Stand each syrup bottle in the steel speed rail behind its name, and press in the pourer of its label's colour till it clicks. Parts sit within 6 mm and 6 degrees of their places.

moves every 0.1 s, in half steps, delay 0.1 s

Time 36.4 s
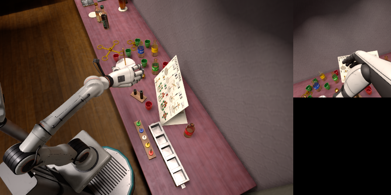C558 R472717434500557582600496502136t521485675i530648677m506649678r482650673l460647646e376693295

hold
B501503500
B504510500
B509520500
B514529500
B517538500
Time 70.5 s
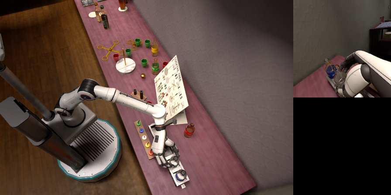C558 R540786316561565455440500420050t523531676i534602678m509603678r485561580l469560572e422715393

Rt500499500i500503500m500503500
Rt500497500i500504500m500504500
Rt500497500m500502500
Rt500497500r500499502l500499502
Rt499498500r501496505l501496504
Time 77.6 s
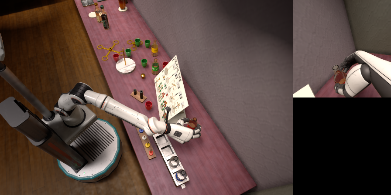C558 R569766364554560559574500432048t522532677i534600678m509602678r486561580l469559573e413710384

R477414467498530500500
R470424455498532500500
R464436447500532500500
R458444442500532500500
R453454438498534502500
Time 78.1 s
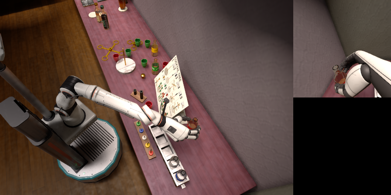C558 R564745353568560542553500415048t522532677i534600678m509602678r486561580l469559573e403703389

R449460438498536502500
R446472442500536500500
R444482448500536500500
R444494458498536502500
R447506474498536502500
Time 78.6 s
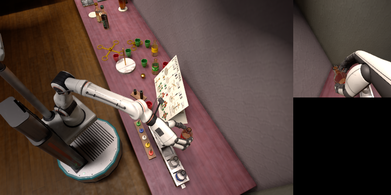C558 R551737336578559519523501403048t522532677i534600678m509602678r486561580l469559573e393698393

R449518488500538502500
R452530502500538502500
R457540514498538502500
R461550522498538500500
R469556525500538500500
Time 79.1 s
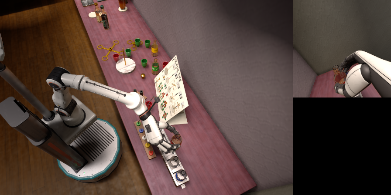C558 R537742331579560491489500401048t522532677i534600678m509602678r486561580l469559573e388695398

R479564521500538502500
R487574519500538502500
R495580514500536502500
R498578510500532500500
R498564506500522500500
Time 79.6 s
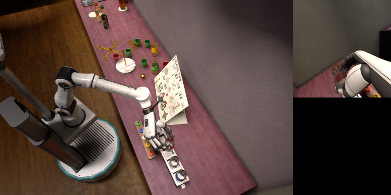C558 R532760335572560464455500411048t522532677i534600678m509602678r486561580l469559573e398699401

R498544504500510502500
R498518502500504502500
hold
hold
R496498500
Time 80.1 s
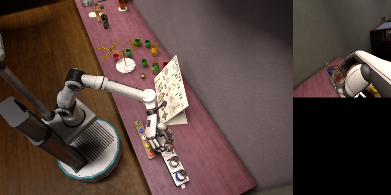C558 R532771335567560456446499416048t522532677i534600678m509602678r486561580l469559573e406703401

R496502500t500522495m500488496
R496510498
R498518498
R498522500
R496522500
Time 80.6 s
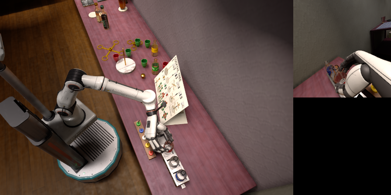C558 R531773335567560456446500416048t521532677i534600678m509602678r486561580l469559573e407703401

R496524500
R498528500
R498534502
R498536502
R498528502
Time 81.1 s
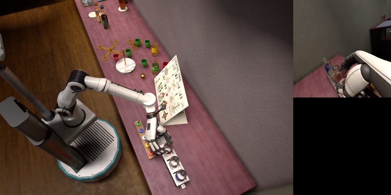C558 R531781335567560456446500416048t521532677i534600678m509602678r486561580l469559573e409705401

R498518502
R496506502
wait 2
Rt501520495i498492498m500489496
Rt500509498i499496499m500495498
Rt500499500i500501500m500500501
Rm500501500
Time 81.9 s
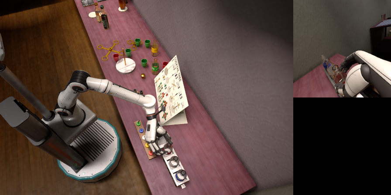C558 R531786335567560456446499416050t521531677i534601678m510602678r486561580l469559573e411706401

R498502500t500499500i500502500m500502500
Rt500499500i500502500m500502500
Rt499497500i500504500m500504500
Rt499495500i500505500m500504500r500499502l501497504
Rt500497500m499502500r500497509l501496505
Ri499501500r500498506l501498507
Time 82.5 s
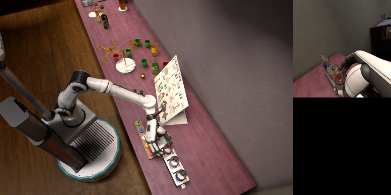C558 R531786335567560456446500416060t521526677i534607678m510607678r486560582l469557575e411706401

Ri499500500l500499504
R492486504t500496500i500504500m500504500r500500503
R484470509i500504500l501500502
R473446519r500500503l501500502
R463428528502502500500t500499500r500500503l501500502
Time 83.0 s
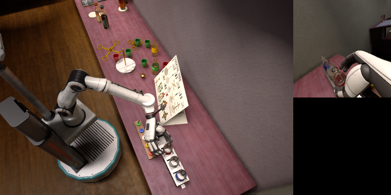C558 R529782336567560456446500416067t521522677i534611678m509611678r486558589l470555581e409705401

R450426542502500500500t500496500i500504500m500504500r500500503l500500503
R440438556500494500500
R435454573500486500500r500499502
R437470583500480502500
R446480590500476502500
